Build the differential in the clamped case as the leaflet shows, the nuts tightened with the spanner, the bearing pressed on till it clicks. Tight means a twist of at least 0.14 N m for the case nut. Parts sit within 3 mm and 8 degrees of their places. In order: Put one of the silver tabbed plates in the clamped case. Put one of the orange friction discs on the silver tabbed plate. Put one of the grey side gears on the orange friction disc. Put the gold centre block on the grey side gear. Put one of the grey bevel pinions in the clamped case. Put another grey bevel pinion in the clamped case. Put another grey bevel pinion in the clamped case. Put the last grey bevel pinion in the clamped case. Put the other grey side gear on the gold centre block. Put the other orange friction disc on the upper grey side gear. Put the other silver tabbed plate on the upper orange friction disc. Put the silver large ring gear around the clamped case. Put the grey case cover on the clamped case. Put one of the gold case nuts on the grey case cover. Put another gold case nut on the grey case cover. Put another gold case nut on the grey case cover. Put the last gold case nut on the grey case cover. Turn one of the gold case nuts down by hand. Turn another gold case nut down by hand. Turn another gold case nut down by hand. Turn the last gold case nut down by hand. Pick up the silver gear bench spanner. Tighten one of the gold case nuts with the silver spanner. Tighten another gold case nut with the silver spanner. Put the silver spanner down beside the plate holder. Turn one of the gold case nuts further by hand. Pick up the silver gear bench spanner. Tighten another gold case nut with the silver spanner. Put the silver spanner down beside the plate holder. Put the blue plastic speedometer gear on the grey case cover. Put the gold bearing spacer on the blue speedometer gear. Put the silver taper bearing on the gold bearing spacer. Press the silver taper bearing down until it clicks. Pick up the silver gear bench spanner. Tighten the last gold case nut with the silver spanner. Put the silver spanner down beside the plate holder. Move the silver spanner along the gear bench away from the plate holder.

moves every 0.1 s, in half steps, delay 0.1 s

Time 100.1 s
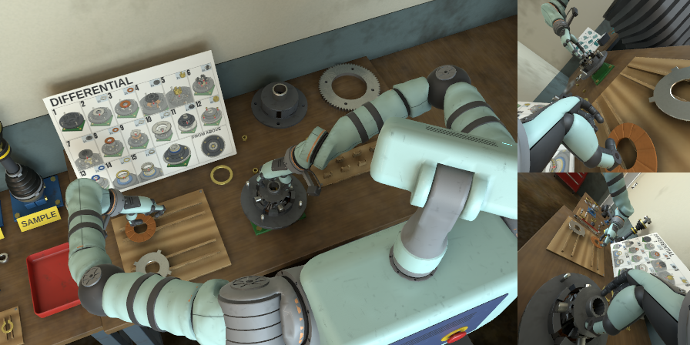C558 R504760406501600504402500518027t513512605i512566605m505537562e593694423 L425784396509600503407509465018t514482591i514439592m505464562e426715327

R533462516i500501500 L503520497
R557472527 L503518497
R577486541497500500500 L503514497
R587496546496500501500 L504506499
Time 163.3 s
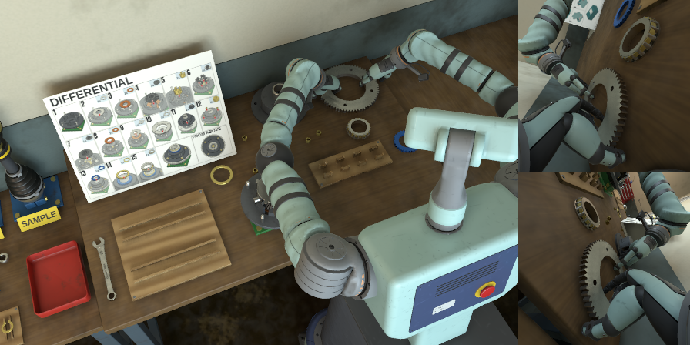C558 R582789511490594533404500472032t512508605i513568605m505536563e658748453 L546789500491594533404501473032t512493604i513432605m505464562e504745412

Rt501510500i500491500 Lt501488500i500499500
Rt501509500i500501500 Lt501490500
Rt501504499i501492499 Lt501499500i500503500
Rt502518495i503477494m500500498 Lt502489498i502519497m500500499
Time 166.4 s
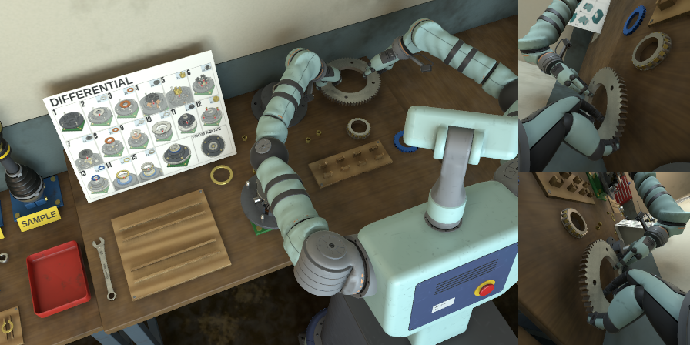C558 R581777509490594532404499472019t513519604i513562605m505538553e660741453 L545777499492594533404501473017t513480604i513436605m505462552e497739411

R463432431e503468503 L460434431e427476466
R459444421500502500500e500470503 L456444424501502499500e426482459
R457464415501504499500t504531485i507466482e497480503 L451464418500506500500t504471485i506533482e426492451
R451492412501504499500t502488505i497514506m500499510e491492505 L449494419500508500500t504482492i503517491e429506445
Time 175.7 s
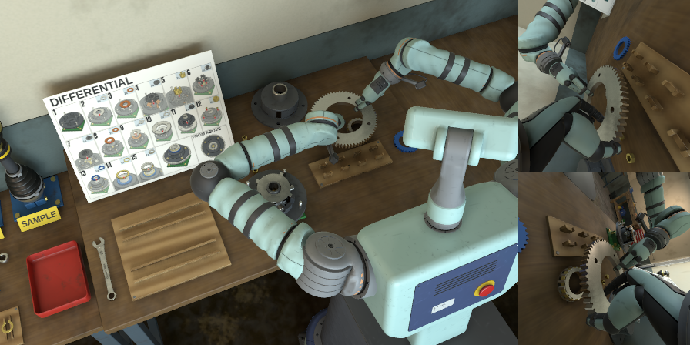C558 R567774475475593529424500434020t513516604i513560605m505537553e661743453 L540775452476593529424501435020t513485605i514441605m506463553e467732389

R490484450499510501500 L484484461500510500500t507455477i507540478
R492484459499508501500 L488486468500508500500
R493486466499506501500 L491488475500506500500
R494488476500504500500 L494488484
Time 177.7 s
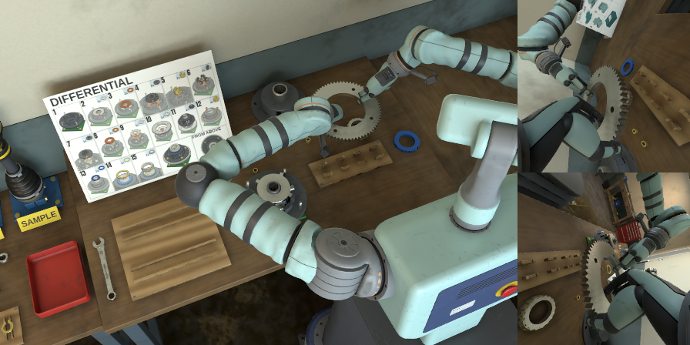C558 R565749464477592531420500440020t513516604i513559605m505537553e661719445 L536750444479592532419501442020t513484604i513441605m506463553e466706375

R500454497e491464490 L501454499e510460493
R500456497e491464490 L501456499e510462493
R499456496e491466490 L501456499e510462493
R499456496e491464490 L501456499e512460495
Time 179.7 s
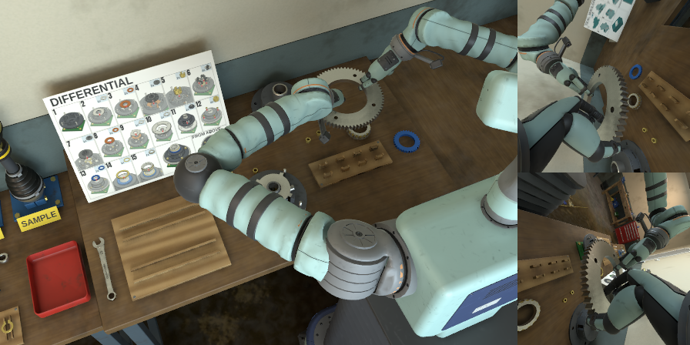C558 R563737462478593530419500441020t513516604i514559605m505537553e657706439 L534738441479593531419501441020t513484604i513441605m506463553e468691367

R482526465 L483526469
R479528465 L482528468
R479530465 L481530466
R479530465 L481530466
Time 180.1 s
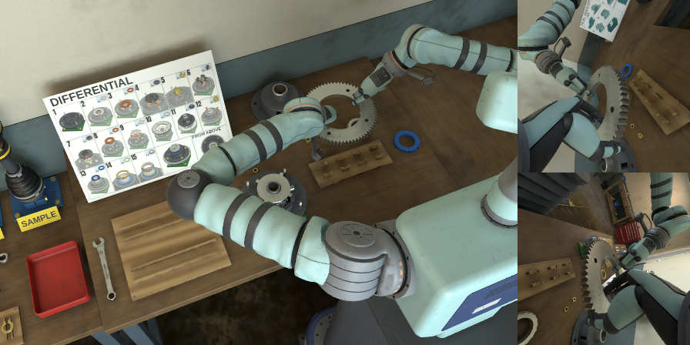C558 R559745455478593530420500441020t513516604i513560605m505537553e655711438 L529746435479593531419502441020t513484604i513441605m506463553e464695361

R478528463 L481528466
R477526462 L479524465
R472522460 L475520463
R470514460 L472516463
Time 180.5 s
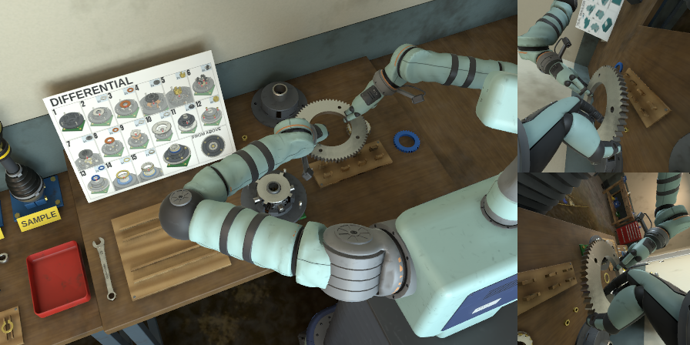C558 R553752448477593530420500441020t513516604i514559605m505537553e651716437 L524753428479593531419502441020t513484604i513441605m506463553e461698352

R467508457 L468510461
R464504457 L465502461
R463498458 L465496461
R463494458 L465494461
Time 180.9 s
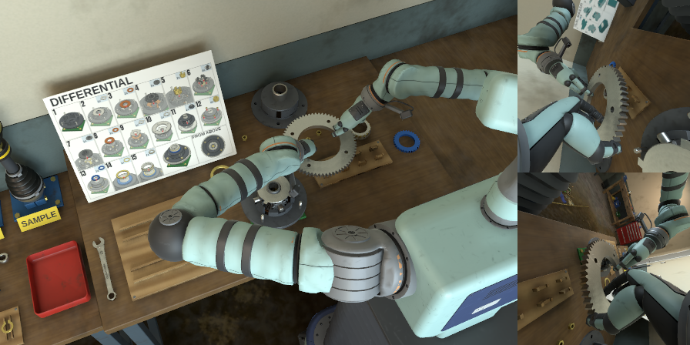C558 R545755440478593530419500441020t513516604i514560605m505537553e645718436 L516756419479593531419502441020t513484604i513441605m506463553e457696342

R463494458 L464492463
R463492458 L464492463
R462492461 L467492463
R462492461 L465492461
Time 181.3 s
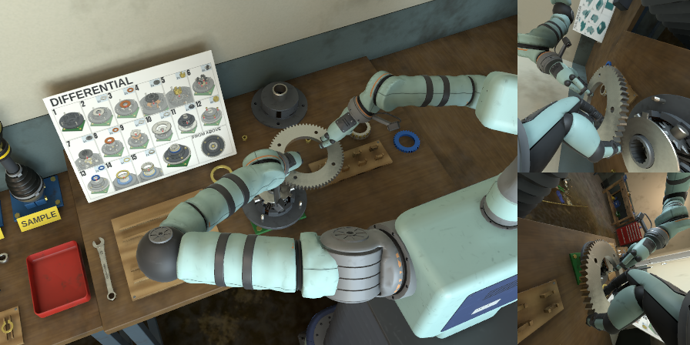C558 R537755432478593530420500441020t513516604i513559605m505537553e636719436 L508756411479593531419502441020t513484604i513441605m506463553e455690331

R463492458 L464492463
R463492458 L465492464
R464494460 L467492463
R464492460 L467492463
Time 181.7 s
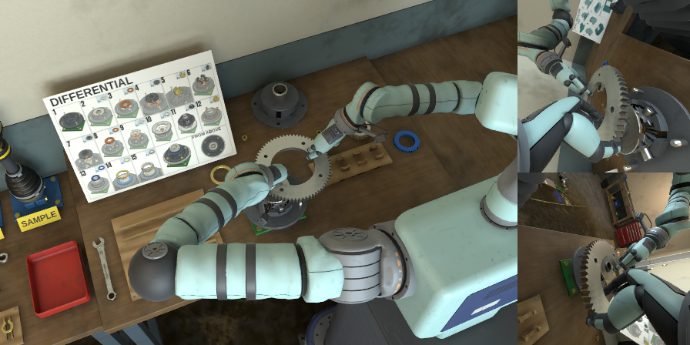C558 R528756424478593530420500441020t513516604i513560605m505537553e628720434 L499756403479593531419502441020t513484604i513441605m506463553e455682321

R467492463 L468492467
R471492467 L473492470
R476492473 L479492476
R484492479 L485492481
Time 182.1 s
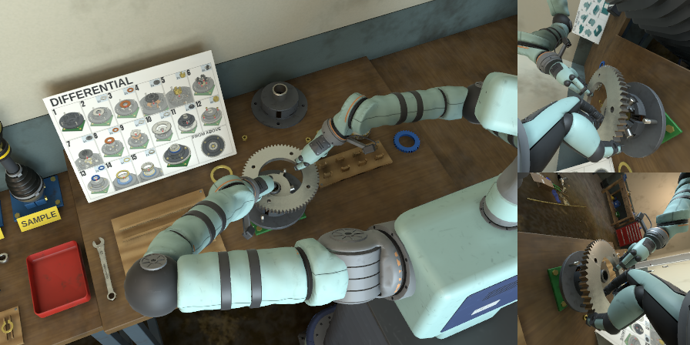C558 R521756417478593530419500441020t513516604i513559605m505537553e620720432 L492757397479593531419502441020t513484604i513441605m506463553e457676314

R491492484 L492490488
R495492491 L497490494
hold
R502492496
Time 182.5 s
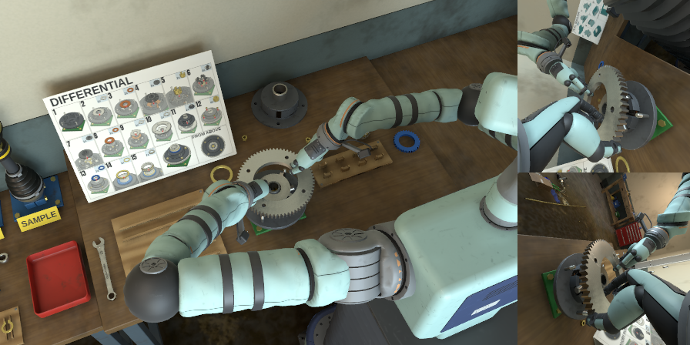C558 R519756416478593530420500441020t513516604i513560605m505537553e618720431 L490756395479593531419502441020t513484604i513441605m506463553e457675313

L504492499
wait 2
R502494496 L504494499
R500500497499500501500 L503498500500500503500
R500506497 L501502501
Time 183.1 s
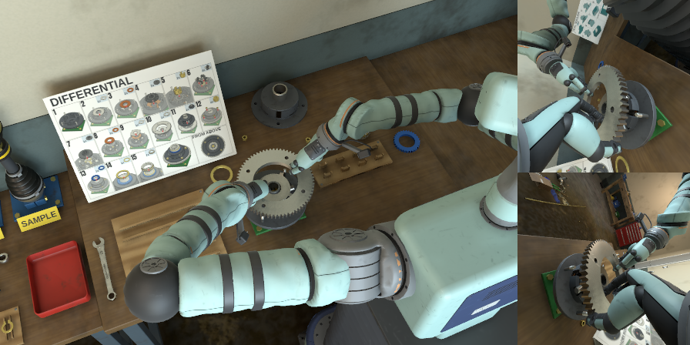C558 R519756416477593530420500441020t513516604i513559605m505537553e618721431 L490757395479593531419501441020t513484604i513441605m506463553e457675313

R500512497497502503500 L501506501499500501500
R502516496 L503512500
R502516496 L504516499
R503516497 L504514499
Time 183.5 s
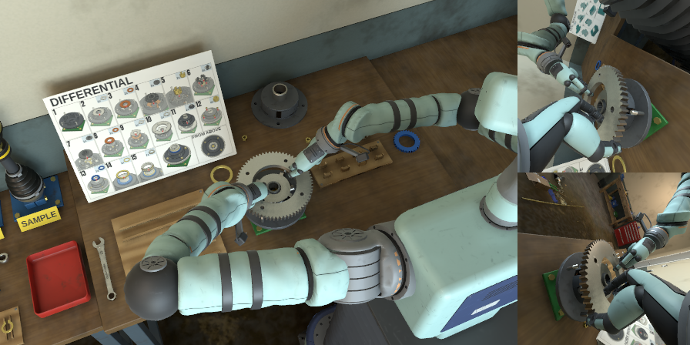C558 R519761416477593529419498442020t513516604i513559605m505537553e619724429 L489761395479593530418500442020t513484604i513441605m506463553e456678315

R503514497 L506512500
R503508497 L506508500
R502502496 L504502499
R503498497 L506500500499498501500
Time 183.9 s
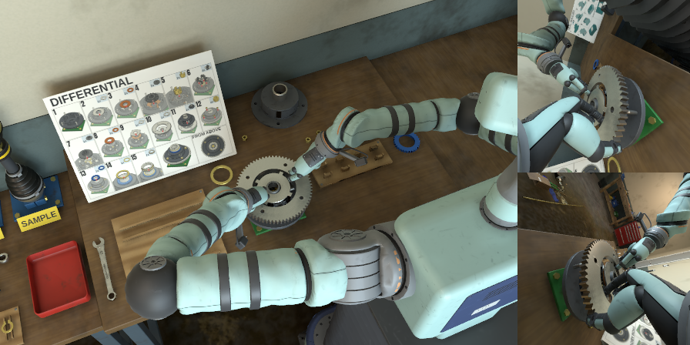C558 R519764415477593529419498442020t513516604i513560605m505537553e619725428 L490764395479593531418500442020t513484604i513441605m506463553e456680315

L504498502
hold
hold
hold
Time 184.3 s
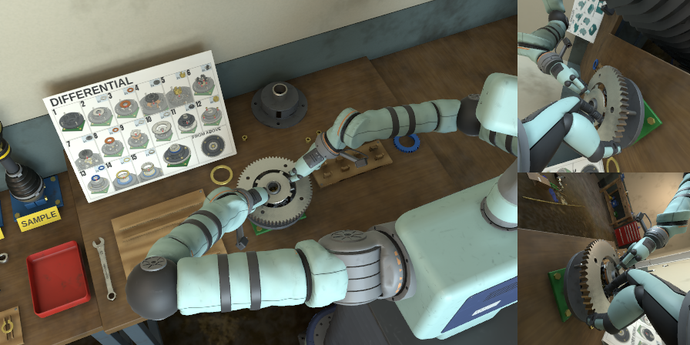C558 R519765415476593529419497441020t513517604i513560605m505537553e619726428 L490765395479593530418500442020t513484604i513441605m506463553e456680316

L501496501
L500496500
R503494500 L497496500
L496496498
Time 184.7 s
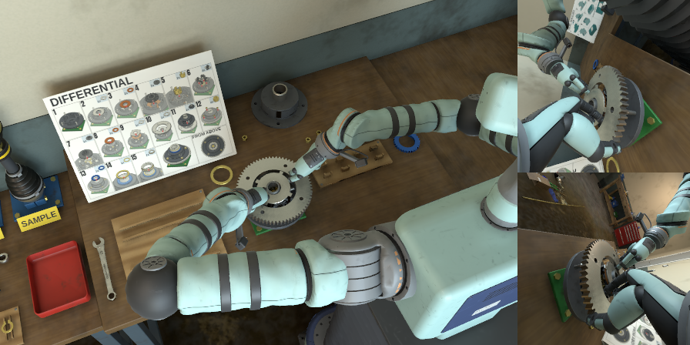C558 R519765415476593528419497441019t513517604i513560605m505537553e619726428 L489765395479593530418500442019t513484604i513441605m506463553e456680316

R501494501
hold
hold
hold
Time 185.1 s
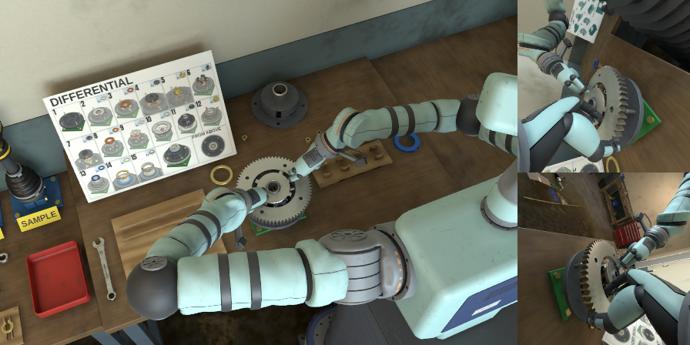C558 R519765416476593529419498441019t513517604i513560605m505537553e619726428 L489765395479593530418500442019t513483604i513440605m506463553e456680316

hold
R506492500 L503494500
R507490499
R508490500 L504492502
R510488502 L505490503
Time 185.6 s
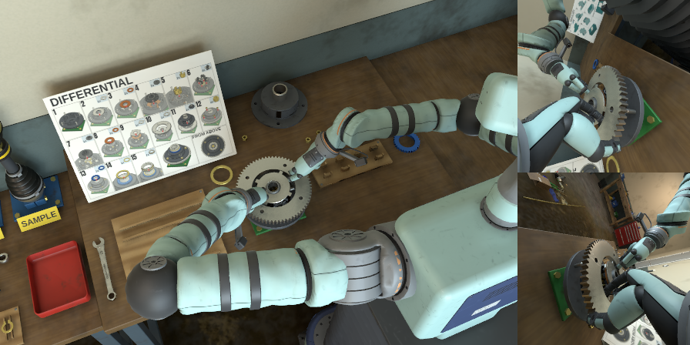C558 R519765416477593529419498441019t513518604i513561605m505537553e619725429 L489765395479593530419500442019t513483604i513440605m506463553e456680316

R510486502 L507488502t506457478i508542477
R510488502 L507490502
L506492500
hold
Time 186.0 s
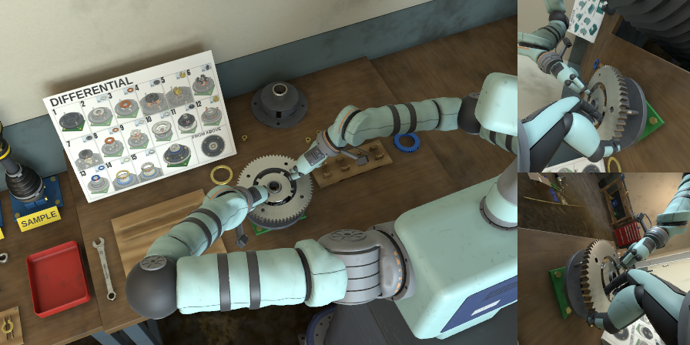C558 R520764417477593529419498441019t513518604i513561605m505537553e620725429 L490764396479593530418500442019t513483604i513440605m506463553e456680316

hold
R506490497
hold
hold
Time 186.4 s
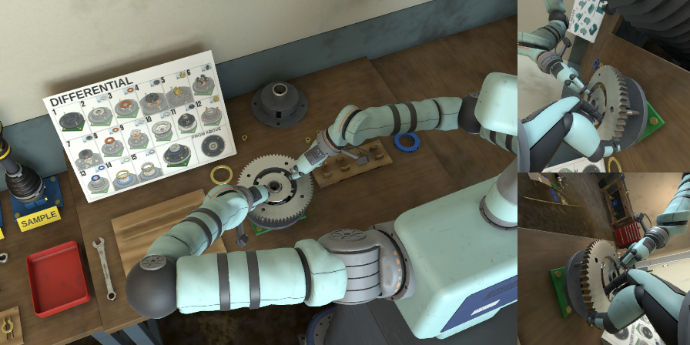C558 R520764417477593529419498441019t513518604i513561605m505537553e620725429 L490764396479593530419500442019t513483604i513440605m506463553e456680316

hold
R503492497t506542478i508456475m500501499 L502494496
R502494496 L500494494
R502494493 L500496494
R503494495 L500496494
R504498496 L502498496
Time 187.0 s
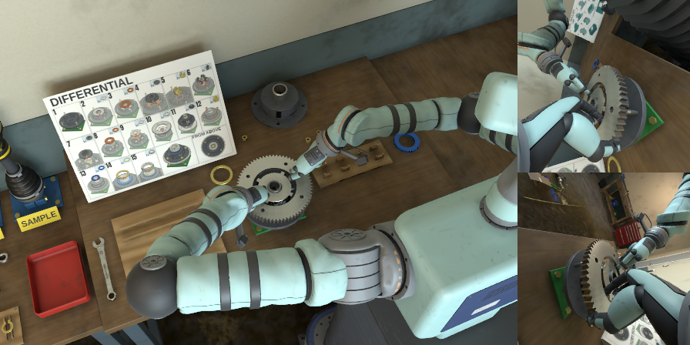C558 R519764416477593529419498441019t513518604i513561605m505538553e619725429 L489764396479593530419500442019t513483604i513440605m506463553e456680316

R503500497 L503500497
R504502499i508457476 L503502497
R504506499 L503504497
hold
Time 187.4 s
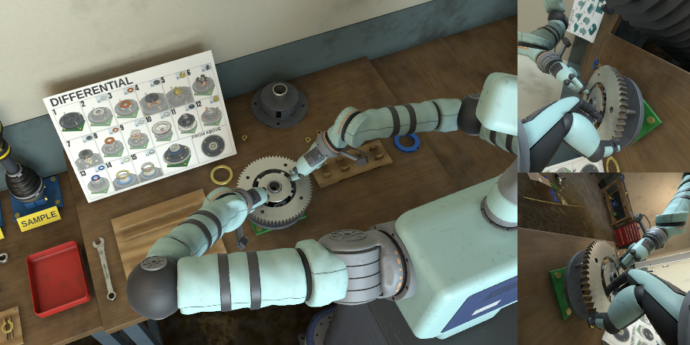C558 R520765416476593528419497441019t512519604i512561605m505538553e620726428 L489765395479593530419500442019t513483604i512440605m506463553e456681316

Lt505457478
hold
hold
hold
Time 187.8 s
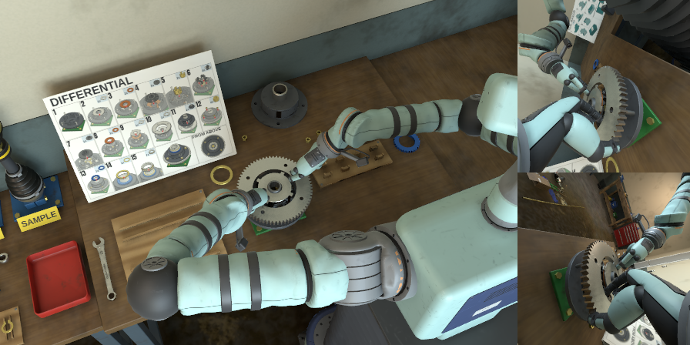C558 R520765416475593528419496441019t512519604i512561605m505538553e620726428 L490765395479593531419501442019t512483604i512440605m506463553e456681316

R501502499 L499500499
R501504499 L497502497
R501506499 L497504497
R501504499 L497506497
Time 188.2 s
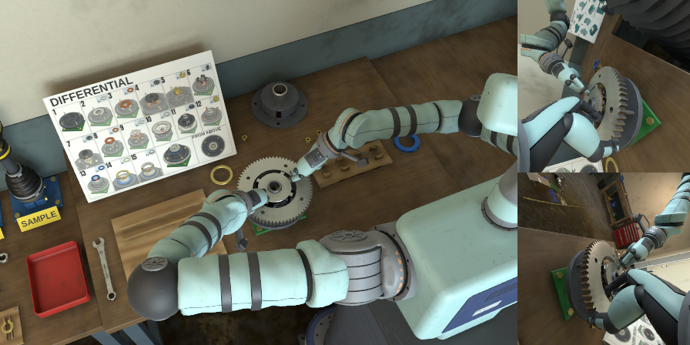C558 R520766416475593528419496441019t512519604i512562605m505538553e620727428 L489766395480593531419502442018t512482604i512439605m506463553e456681316

R501504499
Lt506459479i509543475
hold
Rt506540479i508456475
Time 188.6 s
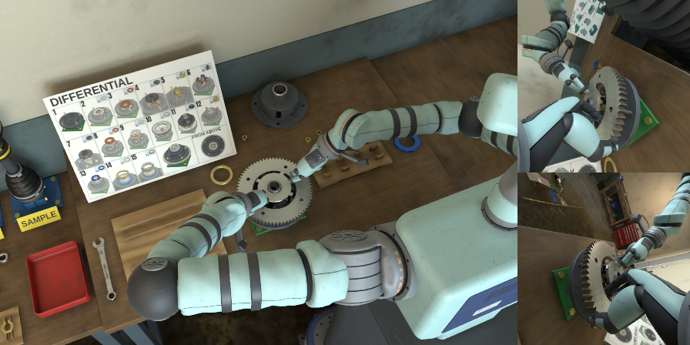C558 R520767416475593527420496441018t512520604i512562606m505538553e621727428 L489767395480593531418502442018t512481604i512438606m506463553e456681316

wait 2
R500498497 L497498500
R502500496 L497502500
R502504496 L499504499
R501506499 L497506500
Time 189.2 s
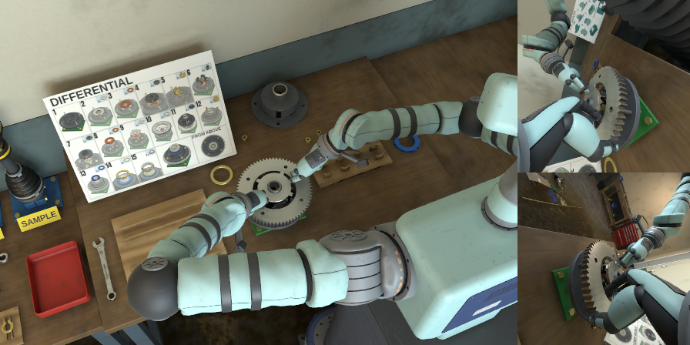C558 R520767416475593527420496441018t512520604i512562605m505538553e621727428 L489767395480593531418502442018t512481604i512438606m506463553e456682316

R501504499
hold
hold
hold
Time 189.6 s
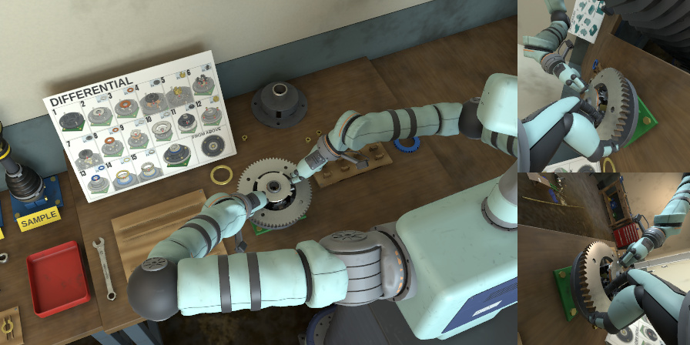C558 R520768416475593528420496441018t512520604i512563606m505538553e621728428 L489768395480593531419502442018t512481604i512438606m506463553e456682316

hold
R500498497
R499496499 L496500498
hold
R499498499 L497500497
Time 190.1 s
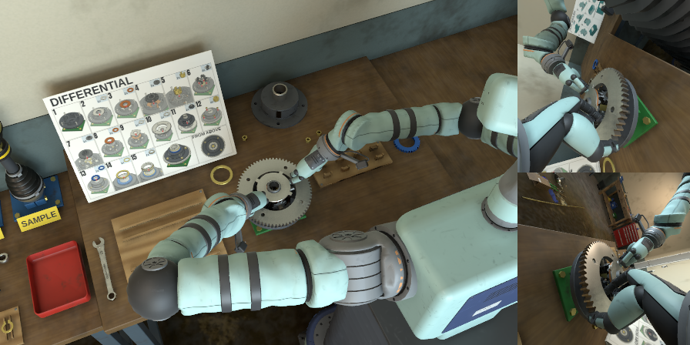C558 R520768416475593527420496441018t512520604i513563606m505538553e620728428 L489768394480593531419502442018t512481604i512438606m506463553e456682316

L497502497
R500500500 L496502498
L496500498
R503498500
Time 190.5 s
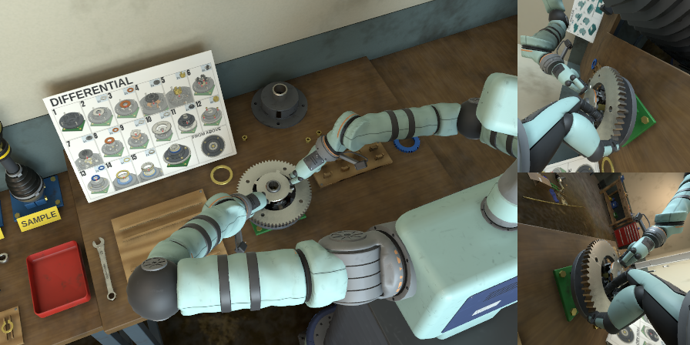C558 R519769416476593528419497441018t513520604i513563605m505538553e620728427 L489769394479593531419501442018t512481604i512438605m506463553e456682316

hold
hold
hold
R503498500
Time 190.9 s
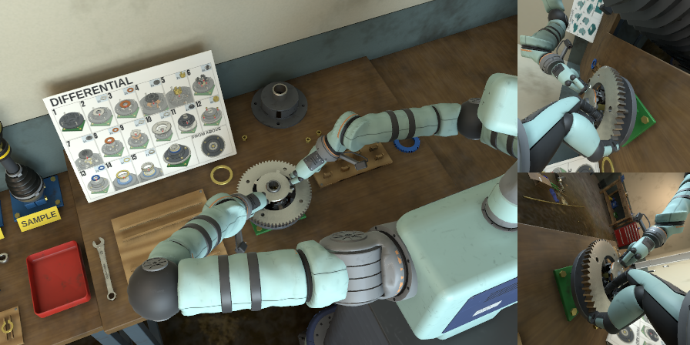C558 R519769416476593528419497441018t513520604i513563605m505538553e620728427 L489769394479593531419501442018t512481604i512438605m506463553e456682316

hold
hold
R501504501t502522493i503474492 Lt502478493i504526492
Rt501500500i500499500 Lt500501500i500501500
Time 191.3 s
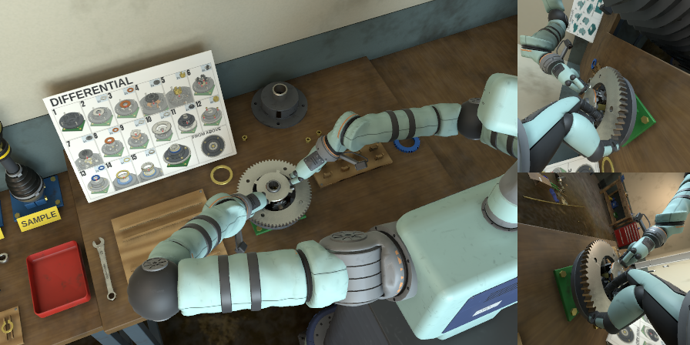C558 R519769416475593528419496441019t513519604i513562605m505538553e620728427 L489768394479593531419501442018t512481604i512438605m506463553e456682316

Rt500499500i500501500 Li500499500
R501502501t500499500i500502500 Lt500501500i500499500
Rt500499500i501502500 L497502500t500502500i500499500
Rt500497500i501503500 Lt500503500i500497500
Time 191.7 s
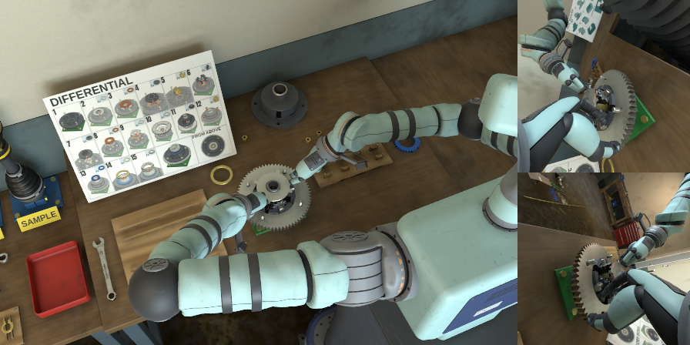C558 R520769416476593528419497441022t513517604i512564605m505538553e620728427 L489768394479593530419500442021t512483604i512436605m506463553e456682316

Rt500494500i501506500m500499504 Lt500504500i500495500
Rt500495500i501507500m500500505
Rt500497500i500507500m500500505 Li500495500
Ri500508500m500500505 Li501494500
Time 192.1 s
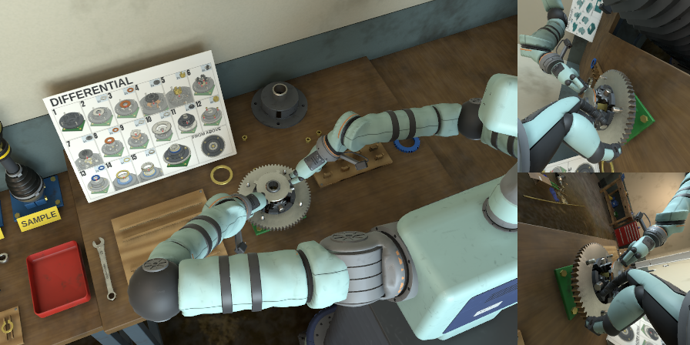C558 R520769416476593529419497441027t513512604i513566605m505538557e620728427 L489769394479593530419500442024t512486604i512435605m506463553e456682316

Ri500508500m500499504
Ri500509500m500499504 Li501493500
Ri500510500
Rt500501500 Li500492500
Ri500510500
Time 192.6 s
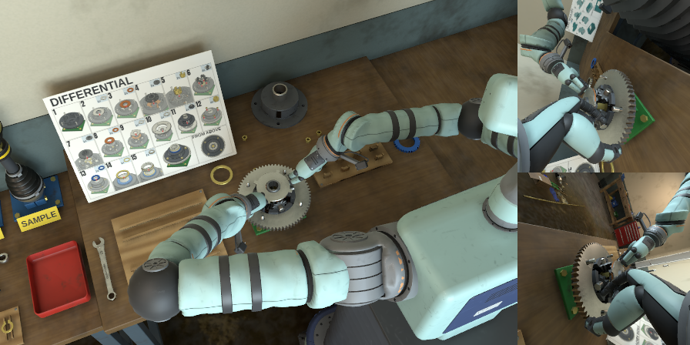C558 R520769416476593529419497441027t513513604i513567605m505537562e620728427 L488768394478593530419500442025t512486604i512435605m506463553e456682316

R500500497i500511500 L500500500i500492500
R503496500 L497494497i500491500
R508490503 L492488494
R514482506 L489482491
R518472508i500502499 L488472487t500501500i500501500m500500501
